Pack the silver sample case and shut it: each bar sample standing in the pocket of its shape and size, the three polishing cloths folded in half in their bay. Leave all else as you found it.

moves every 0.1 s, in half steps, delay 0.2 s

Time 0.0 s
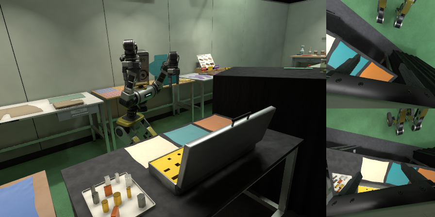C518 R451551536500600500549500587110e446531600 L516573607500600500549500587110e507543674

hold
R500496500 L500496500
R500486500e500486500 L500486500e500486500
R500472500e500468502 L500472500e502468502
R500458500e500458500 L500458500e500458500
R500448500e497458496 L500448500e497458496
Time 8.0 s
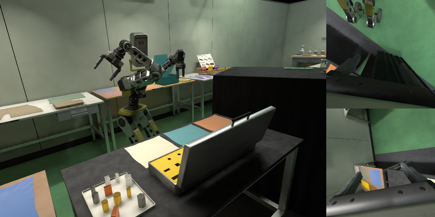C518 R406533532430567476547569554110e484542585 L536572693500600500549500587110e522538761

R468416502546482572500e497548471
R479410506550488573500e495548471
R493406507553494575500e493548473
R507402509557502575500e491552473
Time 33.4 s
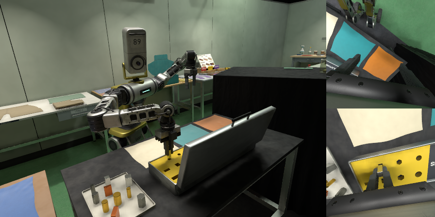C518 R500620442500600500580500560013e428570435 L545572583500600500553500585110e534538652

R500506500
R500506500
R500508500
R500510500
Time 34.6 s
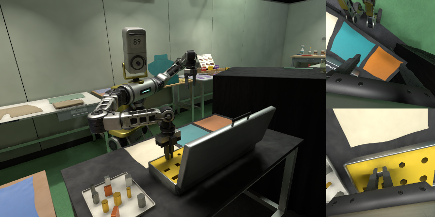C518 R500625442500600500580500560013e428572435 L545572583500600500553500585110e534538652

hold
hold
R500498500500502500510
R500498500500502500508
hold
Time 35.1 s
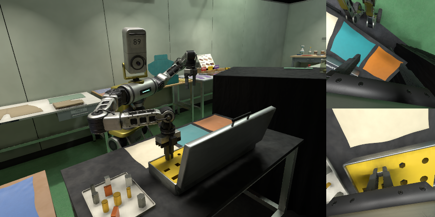C518 R500626442500600500580500560013e428572435 L545572583500600500553500585110e534538652

hold
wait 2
R500486500
R500470500
R496452500
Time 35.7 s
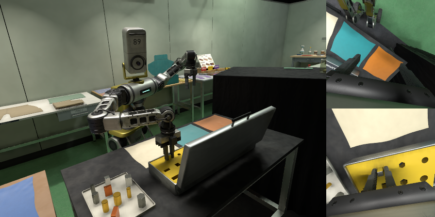C518 R500625442500600500581500559021e428572435 L545572583500600500553500585110e534538652

R489444495
R461456485e464478498
R434478476500502500503
R419494470500504500500
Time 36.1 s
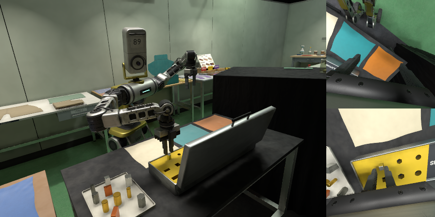C518 R499616442500600500581500559021e427570435 L545572583500600500553500585110e534538652

R415500470500506500500
R415504470
R417504470500504500500
R415504468500504502500
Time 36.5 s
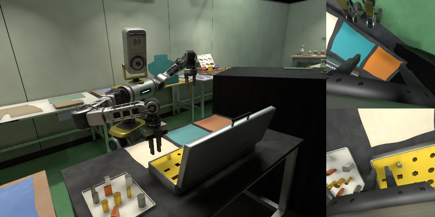C518 R483613436501600500582500557024e411568436 L545572583500600500553500585110e533538652

R415504468500504502503
R415504470500504500500
R417504470500506500503
R417504468
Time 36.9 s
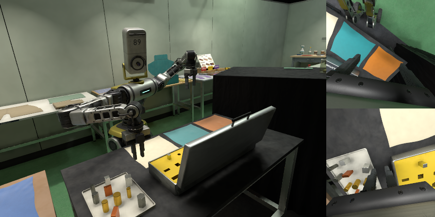C518 R464614429500600499584500554026e394567442 L545572583500600500553500585110e533538652

R415504468500504502500
R415506468500506500500
R421510470
R442530479500502502500
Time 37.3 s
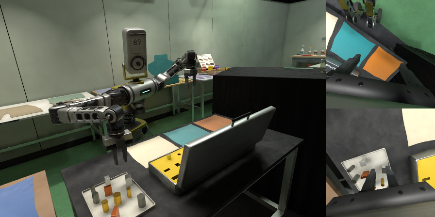C518 R446615422500600500586500552029e380566451 L545572583500600500553500585110e533538652

R467552488500502502500
R487560494
R496556498
R500544500
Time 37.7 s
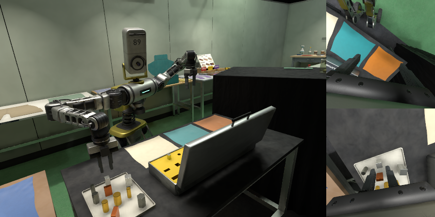C518 R433623417500600500587500549029e373564457 L545572583500600500553500585110e533538652

R500530500
R500520500
R500514500
R500508500
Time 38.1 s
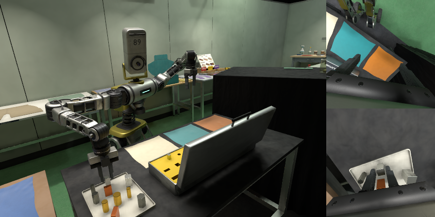C518 R433631417500600500587500549029e373564456 L545572583500600500553500585110e533538652

hold
hold
R500500500500500500484
hold
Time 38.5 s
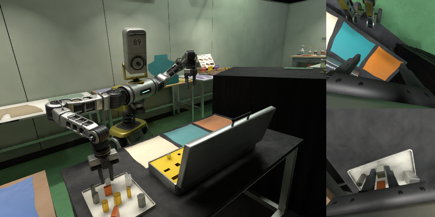C518 R433633417500600499587500549029e374564456 L545572583500600500553500585110e533538652

hold
hold
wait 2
R500480500
R500458500
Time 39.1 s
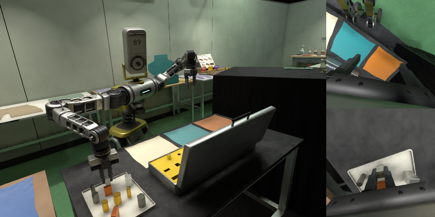C518 R433633417500600500587500549019e374564456 L545572583500600500553500585110e533538652

R500434500e493506505
R502418500e496508503
R512414503e507508493
R526422505e520502482
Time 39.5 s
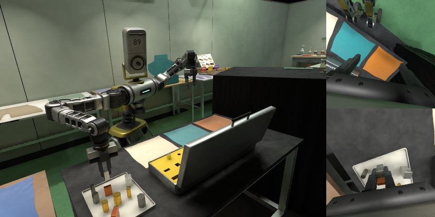C518 R433623417500600499587500549019e373564457 L545572583500600500553500585110e533538652

R551446508500498500500e534502468
R573472513502496500500
R587490515500496500500
R589498515500496500500
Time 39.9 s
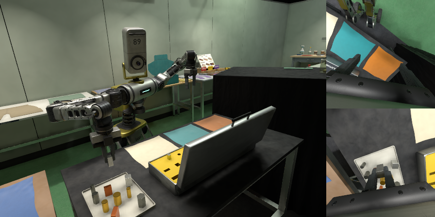C518 R441608418500600499587500550019e376565453 L544572583500600500553500585110e534538652

R589500515500496500500
R589500515500496500500
R591500515500496498500
R591500517500496498500
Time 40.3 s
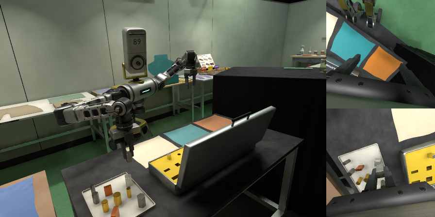C518 R460608422500600500585500553019e390566444 L545572583500600500553500585110e534538652

R589500517500496500500
R589500515500496500500
R589500515498496498500
R589498515498496498500e582496490
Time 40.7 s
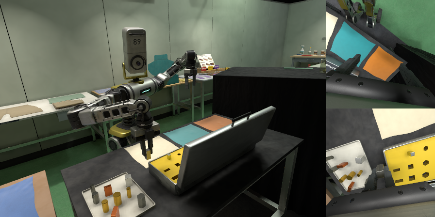C518 R480608425500600500583500555019e408567437 L545572583500600500553500585110e534538652

R589498515500494500500e585494494
R587502515e583496500
R573516513500496500500
R553530510
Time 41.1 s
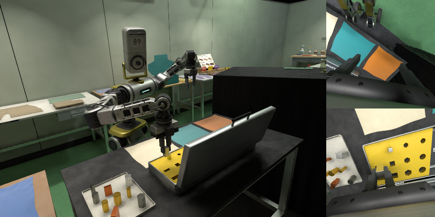C518 R499608429500600500581500558019e426567435 L545572583500600500553500585110e534538652

R528540505
R510540501
R500532500
R500522500
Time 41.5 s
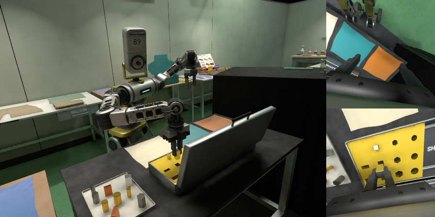C518 R509614430500600500581500559019e438569436 L545572583500600500553500585110e534538652

R500512500
hold
hold
hold
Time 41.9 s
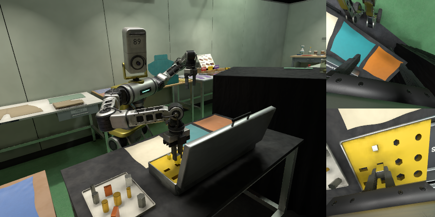C518 R509619430500600500581500559019e437571436 L545572583500600500553500585110e534538652

hold
R500502500
R500504498
R498506498
R500506500
R500506500
R500508500
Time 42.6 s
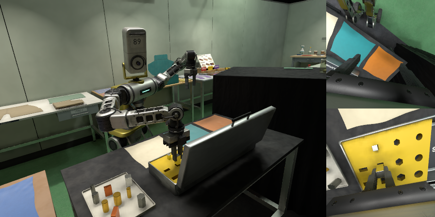C518 R509620430500600500581500559019e437571436 L545572583500600500553500585110e534538652

R500508500
R500508500
R500510500
R500512500
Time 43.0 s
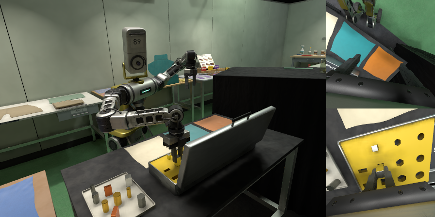C518 R509621430500600500581500559019e437572436 L545572583500600500553500585110e534538652

R500512500
R500512500
R500510500
R500508500
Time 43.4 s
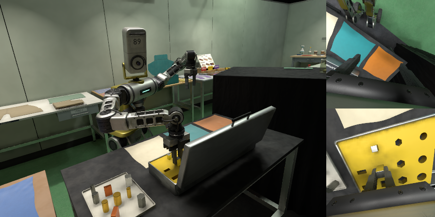C518 R509623430500600500581500559019e437573436 L545572583500600500553500585110e534538652

hold
hold
hold
R500500500500500500510
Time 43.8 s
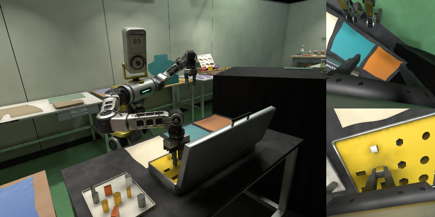C518 R509625430500600500581500559019e437573436 L545572583500600500553500585110e534538652

R500500500500500500508
hold
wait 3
R500486500
R498470500
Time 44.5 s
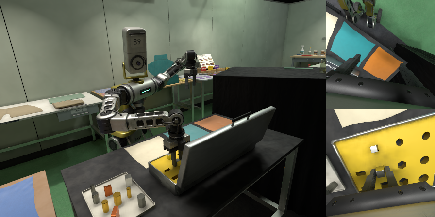C518 R509625430500600500581500559027e437573436 L545572583500600500553500585110e534538652

R496454500
R490448499
R467458492500506500500
R439476485500512500503
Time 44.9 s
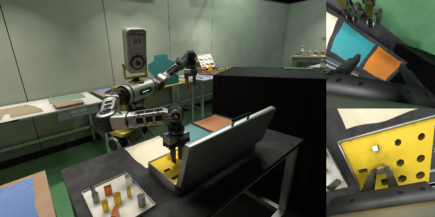C518 R508618430500600500581500559027e436570436 L545572583500600500553500585110e534538652

R424492481500514500500
R420502480500514500500
R420506480500516500500
R418506480500516500503
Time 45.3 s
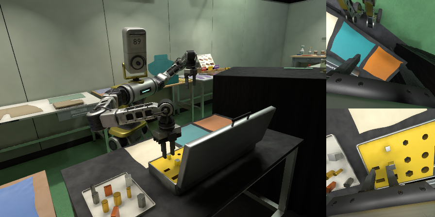C518 R497613427500600500585500553030e426570435 L544572583500600500553500585110e534538652

R418506480500514500500
R420504480500514500500
R420504480502514500500
R420506480502514500500
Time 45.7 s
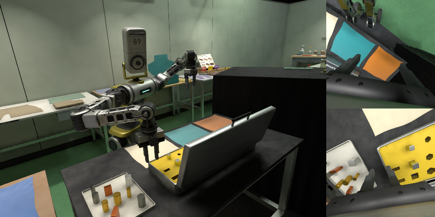C518 R479615423501600499590500543033e409569437 L545572583500600500553500585110e534538652

R422512480500514500500
R428520481500514502503
R451536486500510502500
R479552493
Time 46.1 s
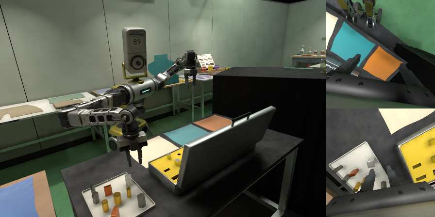C518 R462616419501600500594499534033e394567442 L545572583500600500553500585110e534538652

R494556499
R500550500
R500538500
R500528500
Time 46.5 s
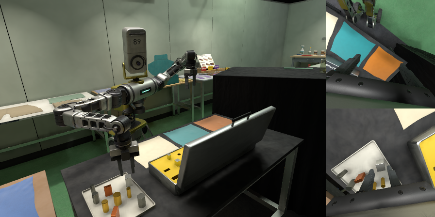C518 R455626417500600500596500529036e389566445 L545572583500600500553500585110e533538652

R500520500
R502514500
hold
R500502500
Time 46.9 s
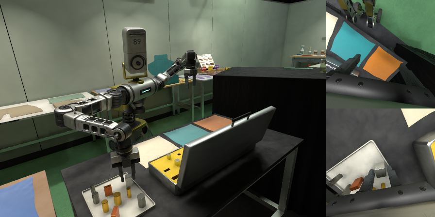C518 R455633417500600500596500530036e389567444 L545572583500600500553500585110e534538652

hold
hold
R500500500500500500482
hold
hold
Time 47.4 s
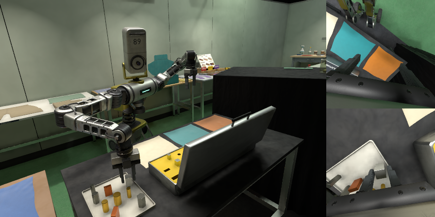C518 R456634417500600500596500529036e390567444 L545572583500600500553500585110e534538652

hold
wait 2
R500482500500500500504
R500460500
R500436500
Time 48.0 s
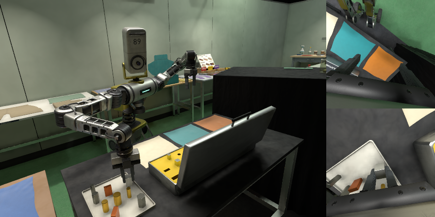C518 R455633417500600500596500529025e390567444 L545572583500600500553500585110e534538652

R500420500
R506416501
R518420500
R546442500500494500500
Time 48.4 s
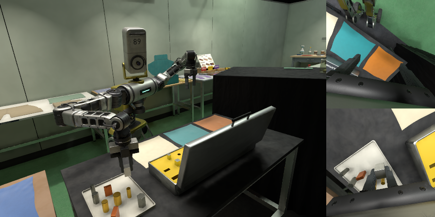C518 R455619417500600499596500529025e389566445 L545572583500600500553500585110e534538652

R570466500500488500500
R582486502500486500500e574502471 Le500500498
R584496502500486500500
R586498502500486500500
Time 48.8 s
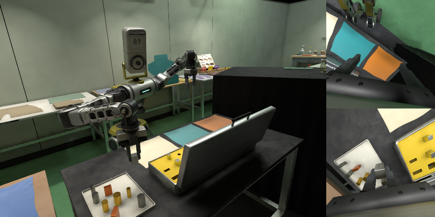C518 R469608417500600500593500536025e402567439 L545572583500600500553500585110e534538652

R586502502500486500500
R587500500498486500500
R587500500498486500500
R586500502500486498500
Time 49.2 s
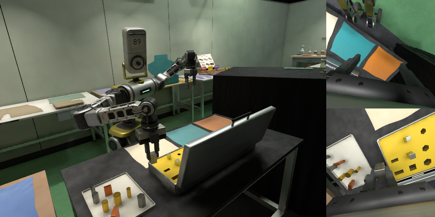C518 R485608417500600500590500545025e415568436 L545572583500600500553500585110e534538652

R586500502500488498500
R586498502500488500500
R582502502498486500500e581490514
R566516502498488498500
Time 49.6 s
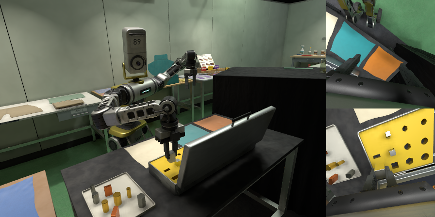C518 R504608418500600501585500553025e434568435 L545572583500600500553500585110e534538652

R546532500
R524542499500496500500
R508538499
R500530500
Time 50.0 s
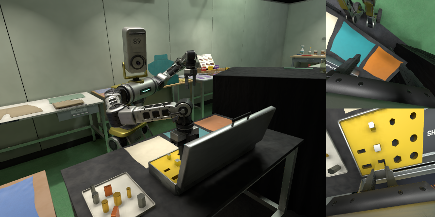C518 R517614418500600500580500559025e449569439 L545572583500600500553500585110e534538652

R500520500
R500510500
hold
hold
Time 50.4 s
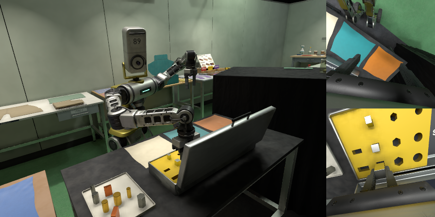C518 R518618418500600500580500560025e449571439 L545572583500600500553500585110e534538652

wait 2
R500502500
R500506500
R500508500
R502508500
R502506500
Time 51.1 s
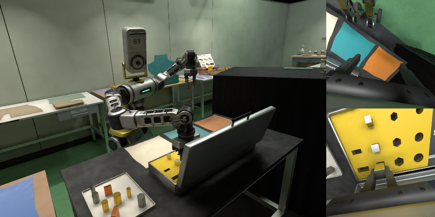C518 R518619418500600500580500560025e449571439 L545572583500600500553500585110e534538652

R500506500
R500508500
R500510500
R500510500
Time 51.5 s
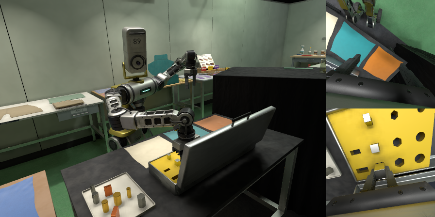C518 R518621418500600500580500560025e449572439 L545572583500600500553500585110e534538652

R500510500
R500512500
R500512500
R500508500
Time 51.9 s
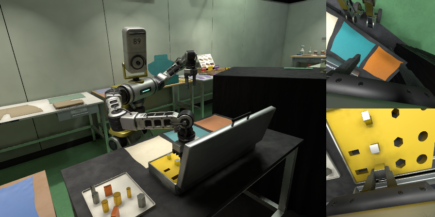C518 R518623418500600500580500560025e449573439 L545572583500600500553500585110e534538652

R500506500
hold
hold
hold
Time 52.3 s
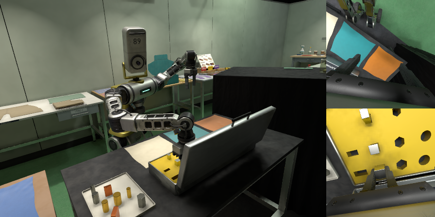C518 R518625418500600500580500560025e449574439 L545572583500600500553500585110e534538652

R500500502500500500510
R500500502500500500508
hold
hold
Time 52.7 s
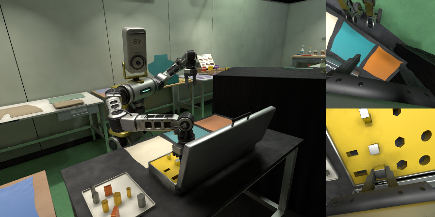C518 R518625418500600500580500560036e449574439 L545572583500600500553500585110e534538652

hold
hold
R500486500
R498470500
R496452500
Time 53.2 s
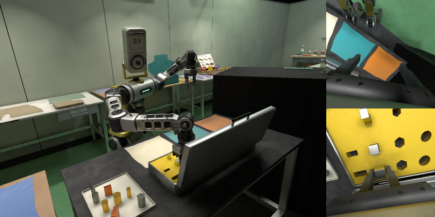C518 R518625418500600500580500560033e449574439 L545572583500600500553500585110e534538652

R488444497500502500500
R463458493500506500500e463476487
R432478492500510500500e434486482
R417492490500510500500
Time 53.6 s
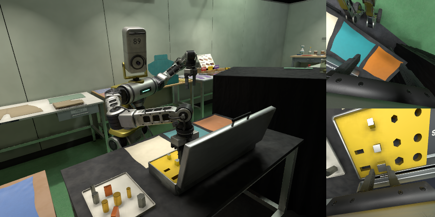C518 R516615418501600500581500559033e448570438 L545572583500600500553500585110e534538652

R415498490500510500497
R413504489500510500500
R413504489502512500500
R413502489502512500500
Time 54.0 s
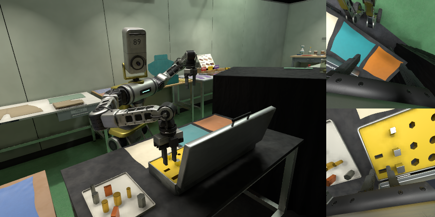C518 R498613416501600499585500552030e431569435 L545572583500600500553500585110e533538652

R415504490502510502500
R415502488500510502500
R413502487500512500500
R413502489500512500497
